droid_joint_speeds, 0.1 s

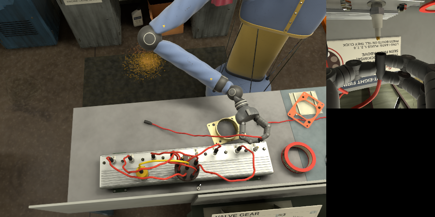R joints 63 39 -111 118 45 -28 -34, 757 81 164, 76 65 -5, -64 76 10, 9, tips 0 -17 157, 15 15 159, -15 13 159. Torso joints 763. Base. Camera 1238 -183 1350, -38 -17 -91, -34 94 -3

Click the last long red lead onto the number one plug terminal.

[-0.05, -0.10, 0.04, -0.17, 0.07, 0.14, -0.18, 1.00, 0.000, 0.000, 0.000, 0.000, 0.000, 0.000, 0.000, 0.000, 0.000, -0.001, 0.000, 0.000, 0.00]
